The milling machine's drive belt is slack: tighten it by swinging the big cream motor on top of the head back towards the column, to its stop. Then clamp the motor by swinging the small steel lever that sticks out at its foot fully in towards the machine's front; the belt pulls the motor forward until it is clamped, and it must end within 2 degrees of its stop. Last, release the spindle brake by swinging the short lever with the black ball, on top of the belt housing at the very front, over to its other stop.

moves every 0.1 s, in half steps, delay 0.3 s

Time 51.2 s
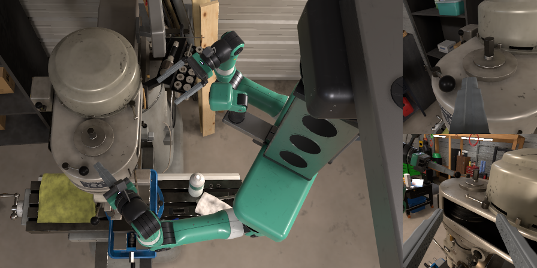C568 R492817408422518440439500580080e546865444 L441821350438533571575500566000e489858305

R509498507 L484500477
R507498505 L483498469
R505498506 L478498462
R504500504 L473498454
L467498453498494500500
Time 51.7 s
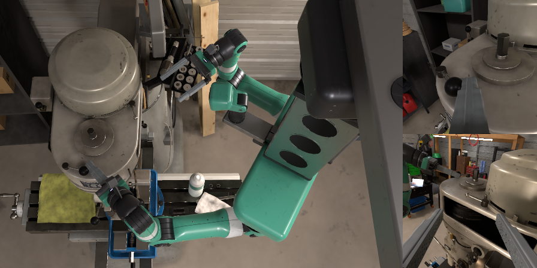C568 R494816410422518440439500580080e547864446 L436823351437534570574500567000e489860309

L464498455
L469498473
L481498490
R500498500
hold
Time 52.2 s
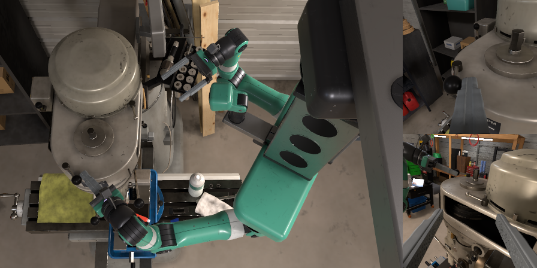C568 R495816410422518440439500579080e547864447 L432823344437535569574500567000e490858304

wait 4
R498500500
hold
hold
L502496500
R498498500 L516492500
L539484490502500504500
L562476474505506506532
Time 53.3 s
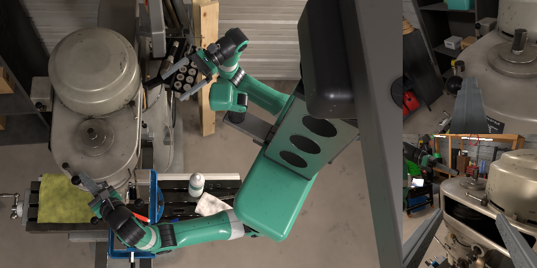C568 R495816411422518440439500579080e547864447 L432823343437535569574500568000e490857303

L580470458507512507500
L588468449509514507540
L589466445509516507540
L583468448509516505540
L570472455509514505540
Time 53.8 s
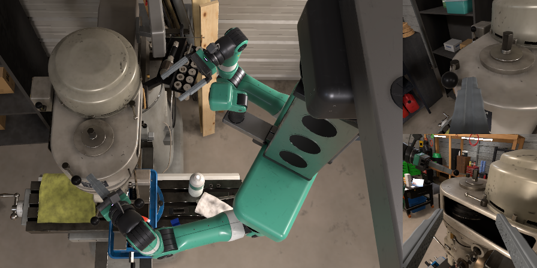C568 R494816411422518440439500579080e547864447 L440820340437532571575500566000e491858298

L553478467506510503537
L532488481
L515494493
L506498497500502500500
L502500500
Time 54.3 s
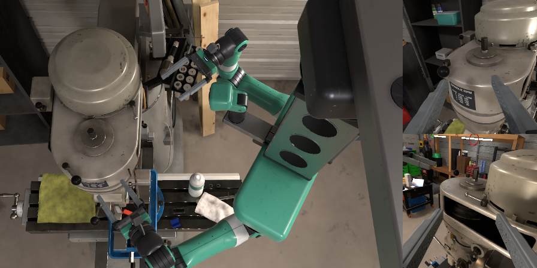C568 R494816411422518440439500579080e547864447 L456814330442525578580500559072e497857283

hold
hold
hold
hold
L498500500
hold
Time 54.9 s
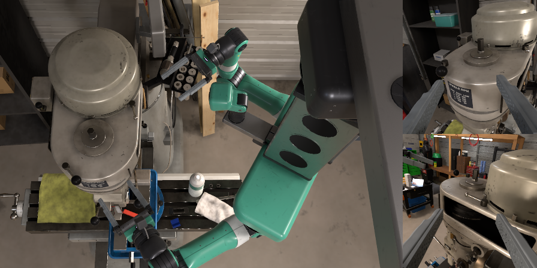C568 R494816411422518440439500579080e547864447 L458813329444524579581500558080e498857282

hold
hold
hold
hold
hold
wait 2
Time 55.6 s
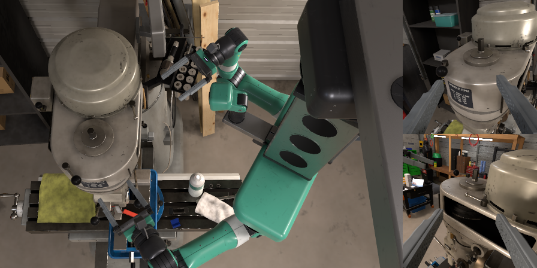C568 R494816411422518440439500579080e547864447 L457813329444524579581500558080e498857282

hold
hold
hold
hold
hold
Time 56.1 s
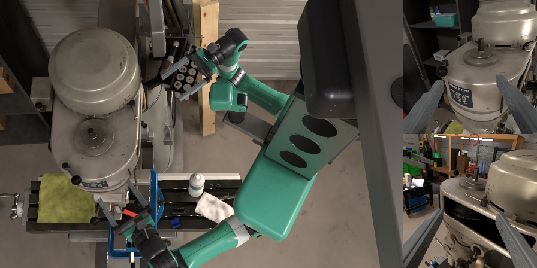C568 R494816411422518440439500579080e547864447 L457813329444524579581500558080e498857282

done
